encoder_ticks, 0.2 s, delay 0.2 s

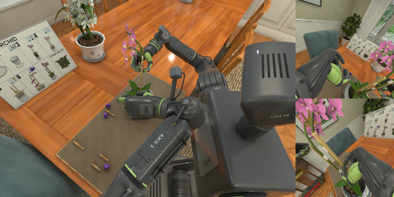R joints -30 56 57 116 127 -74 25, 313 -338 1037, -6 91 -41, 100 7 1, 0, tips 17 35 106, 19 52 108, 6 45 63, -10 43 56, -21 40 53. L joints 95 1 -66 129 44 -109 150, 334 -145 1125, 27 -78 -57, -95 -33 1, 10, tips 18 -30 106, 18 -65 108, 6 -43 74, -10 -40 66, -22 -38 59. Torso joints 340. Base. Camera 304 208 1573, -4 -60 -80, -100 -3 7
1705,2682,2696,3372,3490,1202,2333,0,17,35,106,19,52,108,6,45,63,-10,43,56,-21,40,53,3128,2055,1294,3518,2545,811,3755,10,18,-30,106,18,-65,108,6,-43,74,-10,-40,66,-22,-38,59,340,0,0,2048

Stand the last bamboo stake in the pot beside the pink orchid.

1703,2672,2682,3373,3479,1205,2319,0,18,40,104,20,47,104,6,45,64,-10,42,57,-20,40,53,3128,2055,1294,3518,2545,811,3755,9,18,-29,107,18,-64,108,6,-43,74,-10,-40,66,-21,-38,59,340,0,0,2048
